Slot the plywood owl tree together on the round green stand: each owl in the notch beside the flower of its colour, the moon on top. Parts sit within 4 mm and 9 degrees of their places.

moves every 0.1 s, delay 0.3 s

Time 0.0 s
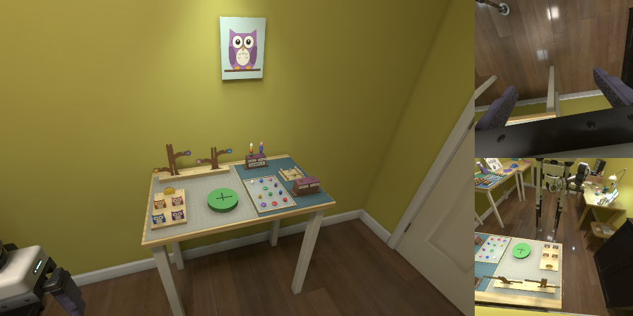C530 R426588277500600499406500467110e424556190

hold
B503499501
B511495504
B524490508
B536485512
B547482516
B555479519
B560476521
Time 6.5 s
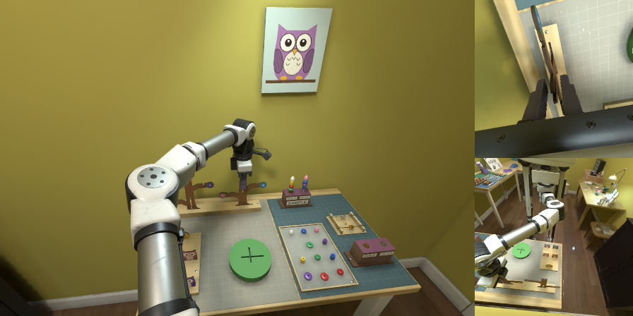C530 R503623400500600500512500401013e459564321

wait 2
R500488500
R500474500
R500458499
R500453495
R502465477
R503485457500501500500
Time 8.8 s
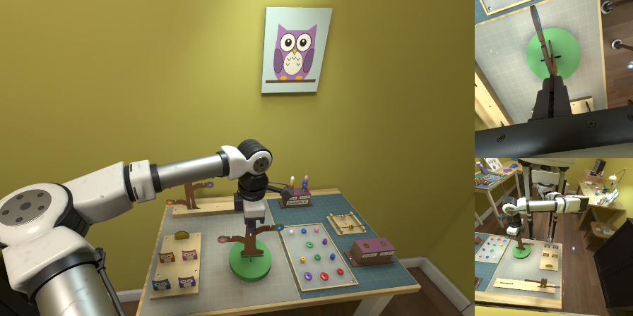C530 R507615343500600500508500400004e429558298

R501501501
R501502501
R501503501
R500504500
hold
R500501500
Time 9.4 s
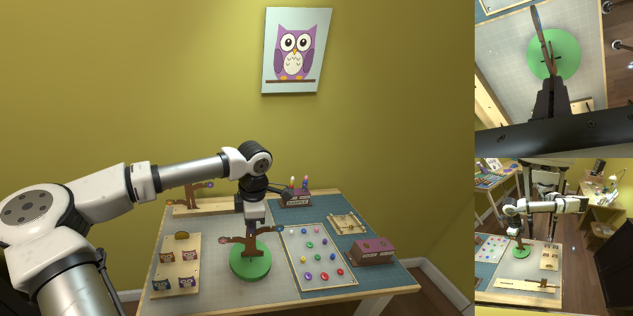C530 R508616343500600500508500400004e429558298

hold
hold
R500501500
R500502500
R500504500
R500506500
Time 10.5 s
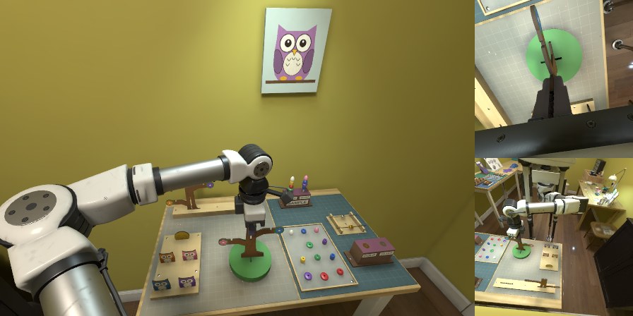C530 R508618344500600501508501400004e430559299

hold
R498507500
R498503500
R498499500499500500500
R499493500
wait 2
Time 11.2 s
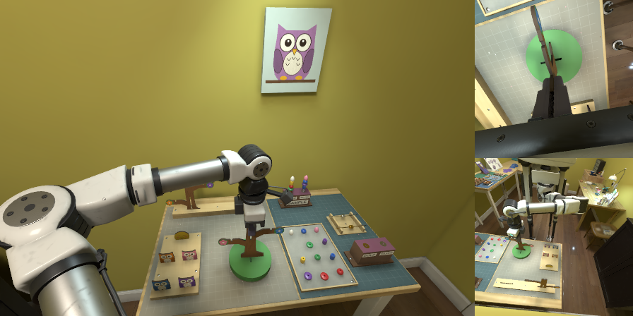C530 R508618343501600500508500400004e429559298

hold
R501500500
R502501500
hold
R500502501
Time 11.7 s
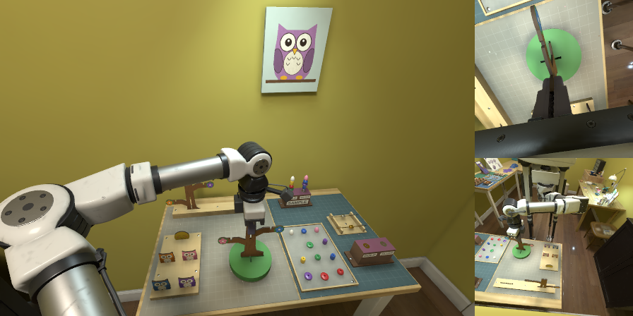C530 R508616343500600500508500400004e429558298

hold
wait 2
R500501500
R500502500
R500504500
R500506500
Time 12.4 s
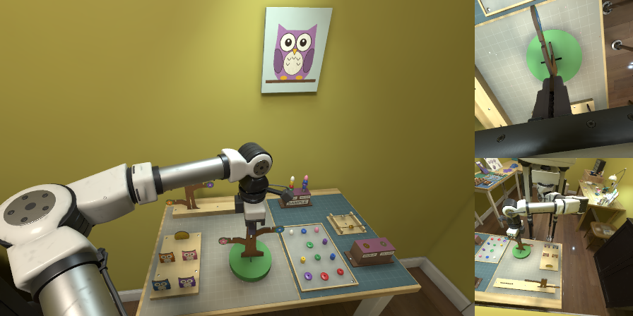C530 R508617344500600500508500400004e430559298

R500509500
R500512500
R500513500
hold
hold
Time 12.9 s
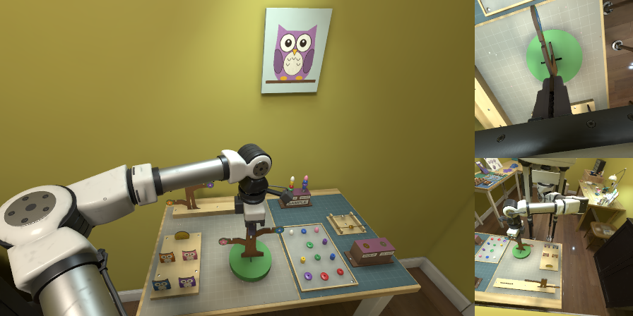C530 R508618344501600500508500400004e429559299

hold
R500507500
R500503500
R500499500
R500496500
hold
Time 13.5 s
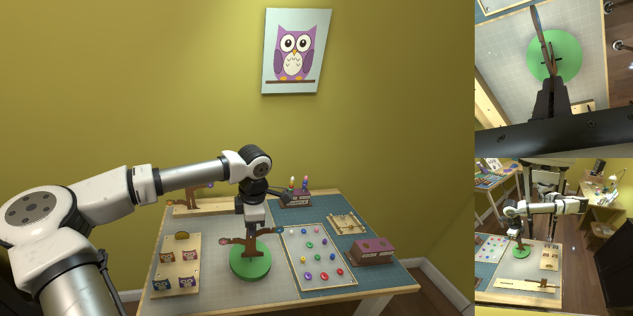C530 R508618344500600501508501400004e429559299

hold
hold
R501500500
R501501499
R501502499
R500503500
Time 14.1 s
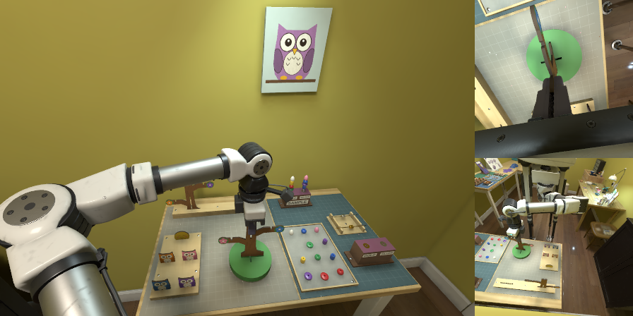C530 R508617343500600500508500400004e430559298

R500504500
R500507500
R500509500
R500509500
R500506500
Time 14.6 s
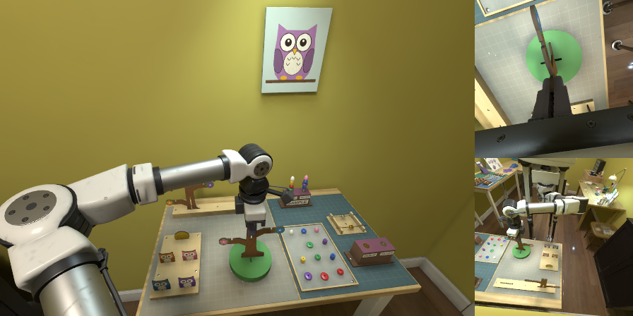C530 R508618343500600500508500400004e430559299

hold
R500501500
hold
hold
R500501500500500500512
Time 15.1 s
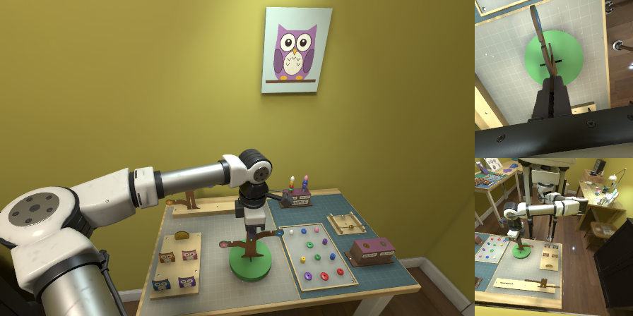C530 R508621343500600500508500400004e429560299

hold
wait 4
R500493500500500500518
R500482500
R493476500
R482479500
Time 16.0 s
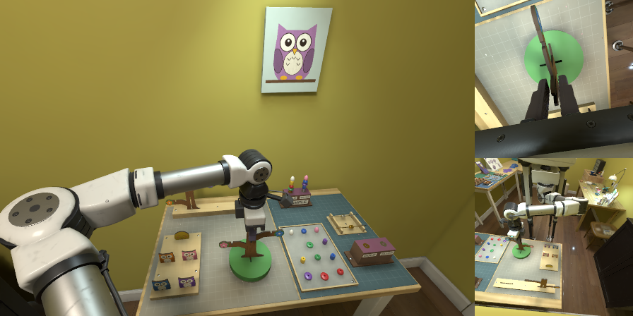C530 R508621343500600500508500400016e429560299

R468492500500499500500
R458508501
R452520500500499500500
R451524500500499500500
R451524500500498501500
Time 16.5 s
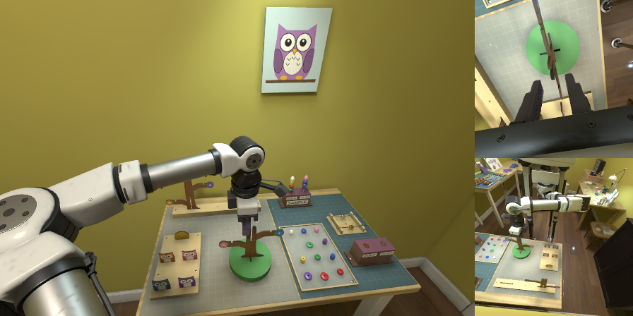C530 R502613343501600500508500400034e426558294

R451524501
R452523501
R454523501500499500500
R463521500
R477519500
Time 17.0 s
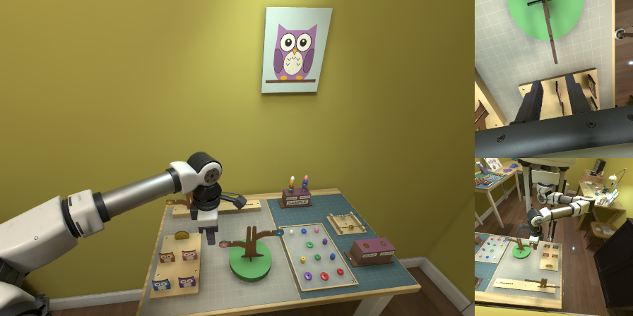C530 R477624343500600500511500401034e414565278

R490514500
hold
R499502500
hold
hold
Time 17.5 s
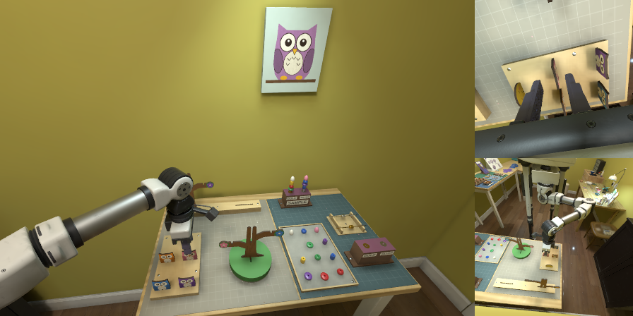C530 R461634343500600500512500401034e409572269

R501509499500499500500
R501518498500499500467
R501521499
R500517499
R500510500
